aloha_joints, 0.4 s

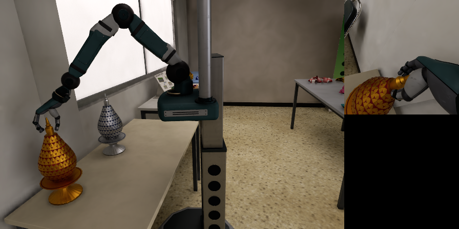R joints -19 35 105 -1 1, 632 216 353, 6 3 -100, 95 31 7, 44, tips 15 17 124, 24 76 125, 6 76 125. Torso joints 783. Base. Camera -9 1052 677, 10 -94 -31, -99 -8 -6
[-0.335, 0.619, 1.825, -0.016, 0.021, 0.46, 0.015, 0.017, 0.124, 0.024, 0.076, 0.125, 0.006, 0.076, 0.125, 0.783, 0.000, 0.000, 0.000]

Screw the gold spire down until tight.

[-0.369, 0.615, 1.836, -0.049, -0.487, 0.21, 0.015, 0.029, 0.124, 0.024, 0.064, 0.125, 0.006, 0.063, 0.125, 0.783, 0.000, 0.000, 0.000]
